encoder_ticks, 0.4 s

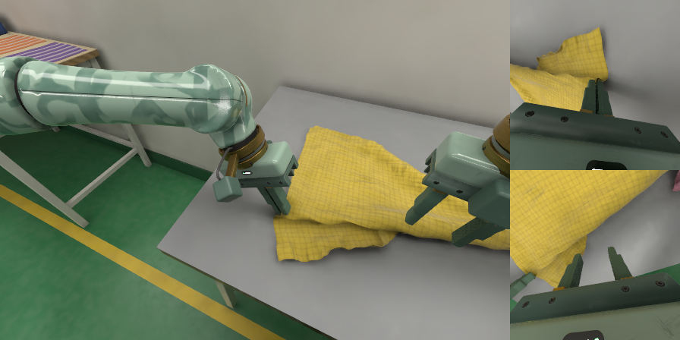R joints 105 61 -57 140 -126 142 60, 399 -244 234, 0 0 -100, -56 -83 0, 45. L joints 120 22 -97 108 131 -68 74, 467 -48 172, -20 -46 -86, 36 78 -51, 2. Torso joints 102. Base. Head 0 48. Camera 267 0 490, 67 0 -74, 0 -100 0
3248,2747,1405,3637,617,3660,2725,45,3417,2299,948,3275,3538,1272,2888,2,102,0,0,2048,2048,2593

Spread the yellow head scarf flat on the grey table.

3249,2747,1405,3637,617,3660,2725,45,3418,2299,949,3275,3538,1272,2889,14,102,0,0,2048,2048,2592
